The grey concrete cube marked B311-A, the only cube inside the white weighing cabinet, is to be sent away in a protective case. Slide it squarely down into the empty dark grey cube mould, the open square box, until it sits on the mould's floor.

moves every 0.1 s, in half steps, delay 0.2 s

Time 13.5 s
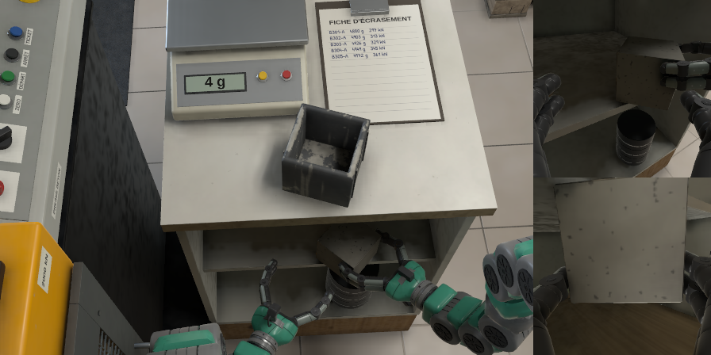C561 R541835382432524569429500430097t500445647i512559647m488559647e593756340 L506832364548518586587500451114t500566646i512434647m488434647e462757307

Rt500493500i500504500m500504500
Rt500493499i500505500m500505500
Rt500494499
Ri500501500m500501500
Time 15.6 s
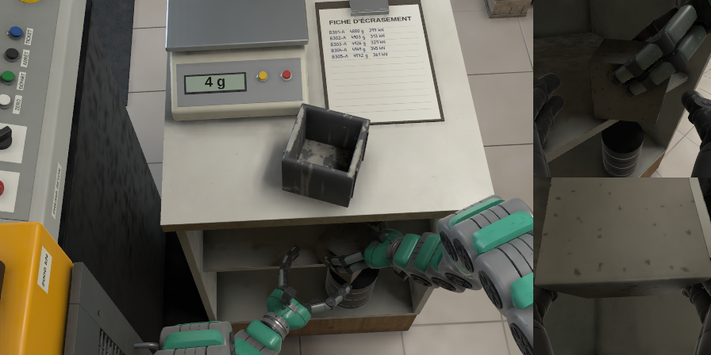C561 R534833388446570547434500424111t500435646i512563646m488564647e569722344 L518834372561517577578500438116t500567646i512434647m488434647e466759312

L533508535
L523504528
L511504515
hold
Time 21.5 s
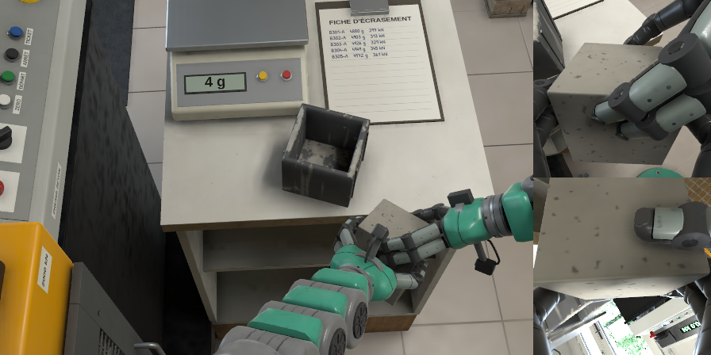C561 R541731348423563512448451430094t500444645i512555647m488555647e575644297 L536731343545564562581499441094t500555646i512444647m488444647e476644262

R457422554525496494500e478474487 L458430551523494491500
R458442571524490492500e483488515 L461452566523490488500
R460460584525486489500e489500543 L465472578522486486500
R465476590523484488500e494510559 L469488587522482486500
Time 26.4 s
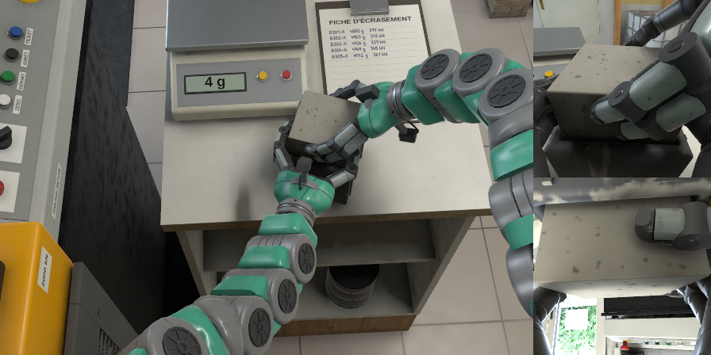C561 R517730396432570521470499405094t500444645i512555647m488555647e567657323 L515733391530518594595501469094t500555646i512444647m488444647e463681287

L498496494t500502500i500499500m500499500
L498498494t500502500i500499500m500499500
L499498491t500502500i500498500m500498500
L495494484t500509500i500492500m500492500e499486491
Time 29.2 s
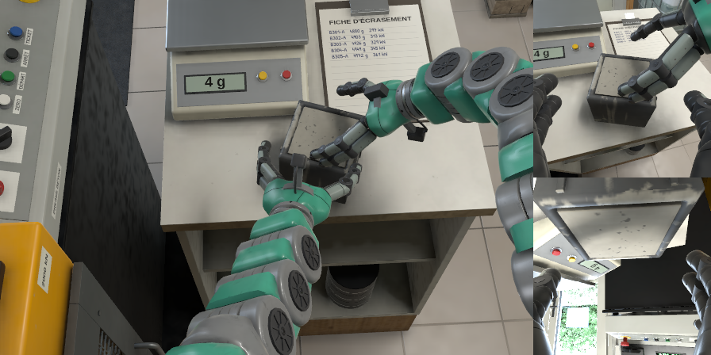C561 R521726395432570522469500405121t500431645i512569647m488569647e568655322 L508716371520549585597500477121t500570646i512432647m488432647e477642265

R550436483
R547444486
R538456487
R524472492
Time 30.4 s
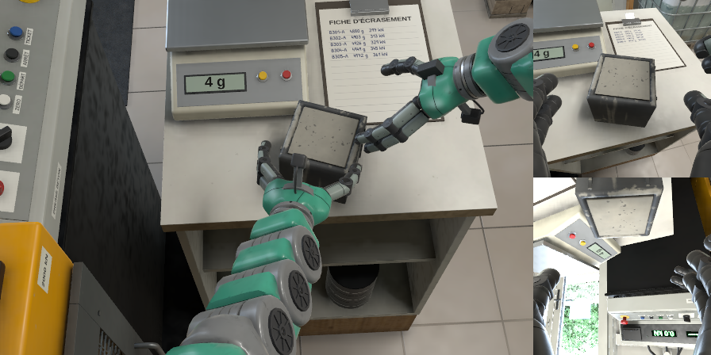C561 R535708391432570522469500405122t500430645i512569647m488569647e578643314 L508716371520549585597500477121t500570646i512432647m488432647e477642265

hold
hold
hold
hold
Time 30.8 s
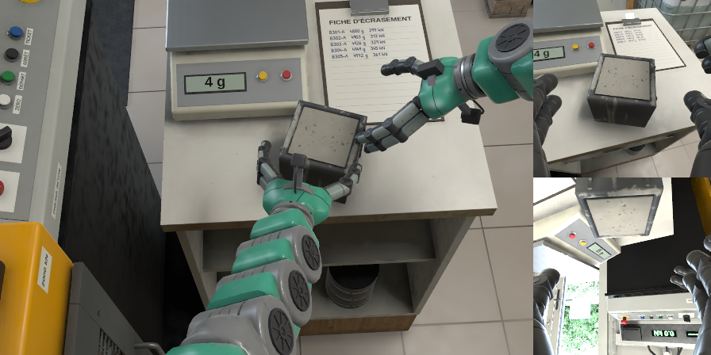C561 R535708391432570522469500405122t500430645i512569647m488569647e578643314 L508716371520549585597500477121t500570646i512432647m488432647e477642265

done
